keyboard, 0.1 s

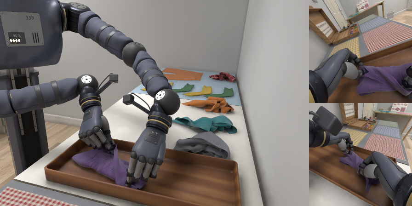R -108 353 572, 55 83 -12, -17 -3 -98, 0, tips 12 44 125, 16 54 126, 6 45 63, -10 43 56, -22 42 51. L -45 370 460, -30 94 -14, 14 19 97, 2, tips 15 -35 124, 16 -61 126, 6 -43 75, -10 -40 66, -22 -39 60. Base. Camera 401, 1 34 94, 100 -4 0

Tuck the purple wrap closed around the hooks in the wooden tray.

L> s1 i2 z3 thumb 0 -2 0 index 0 2 0
